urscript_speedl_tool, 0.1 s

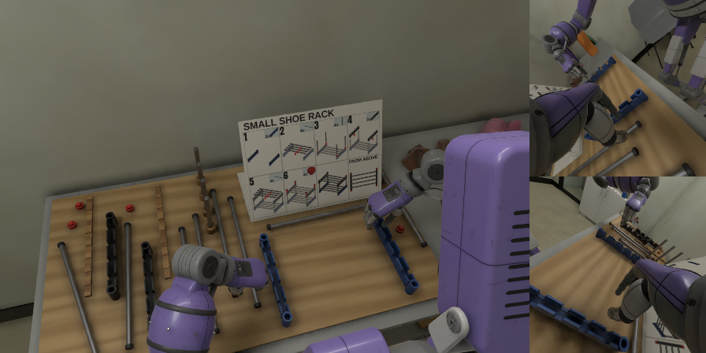R 330 875 555, 0 100 0, -97 0 -25, 16, tips 15 25 124, 15 68 126, 6 43 74, -10 41 66. L -9 868 367, -4 99 13, -97 -1 -22, 15, tips 15 -26 124, 15 -68 125, 7 -43 74, -10 -40 66. Base. Camera 982, 2 77 63, 100 -3 0

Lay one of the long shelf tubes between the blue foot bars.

speedl(in_tool([0.000, 0.000, 0.000, 0.00, 0.00, 0.00]), a=5) # right
rq_move(214) # right
set_thumb([0.000, 0.000, 0.000]) # right
set_index([0.000, 0.000, 0.000]) # right
set_middle([0.000, 0.000, 0.000]) # right
set_ring([0.000, 0.000, 0.000]) # right
speedl(in_tool([-0.170, 0.161, 0.036, -0.01, -0.18, -0.11]), a=5) # left
rq_move(216) # left
set_thumb([0.000, 0.000, 0.000]) # left
set_index([0.000, 0.000, 0.000]) # left
set_middle([0.000, 0.000, 0.000]) # left
set_ring([0.000, 0.000, 0.000]) # left
set_base([0.000, 0.000, 0.00])
